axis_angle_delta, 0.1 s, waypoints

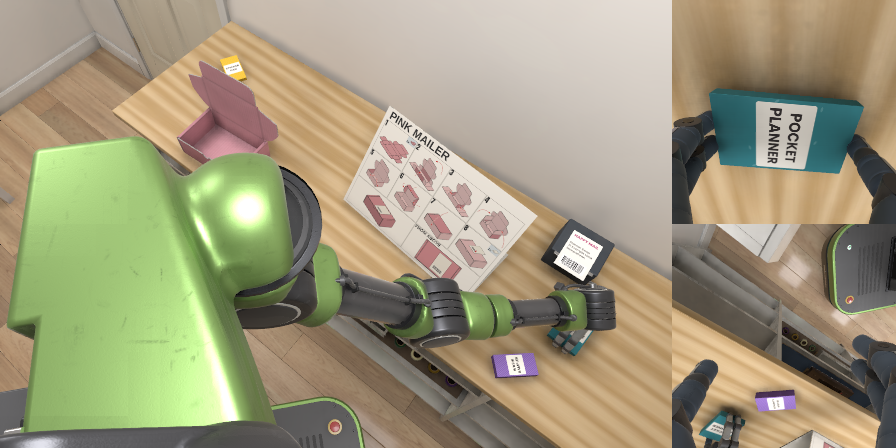R 510 -75 151, 2 15 -99, -99 13 0, 118, tips 0 -68 145, 12 67 147, -12 67 147. L 744 203 31, 9 -13 -99, 82 58 0, 110, tips 0 63 147, 12 -64 147, -12 -64 147. Base. Camera 132 5 1117, 8 46 -88, 98 -17 0

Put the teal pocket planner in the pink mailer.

right position: -0.1 0.0 0.0; rotation: 0.65 0.33 -0.69 0.9; gripper: 11.8; thumb: 0.0 0.0 0.0; index: 0.0 0.0 0.0; middle: 0.0 0.0 0.0
left position: -0.1 0.0 4.4; rotation: -0.81 -0.14 0.56 0.7; gripper: 9.6; thumb: 0.0 -1.3 0.2; index: 0.0 1.0 0.2; middle: 0.0 1.5 0.2
base: 0.0 0.0 0.0
